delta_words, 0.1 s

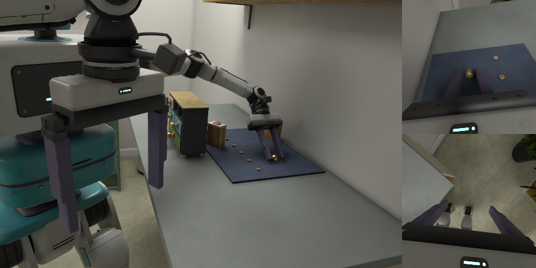R -99 237 361, 0 100 0, -64 0 -77, 128. L 300 470 1033, 24 70 -67, -94 0 -34, 39. Base. Camera 497, 2 36 93, 100 -6 0

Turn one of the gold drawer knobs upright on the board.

R right 0 L down 1 tipaway 0
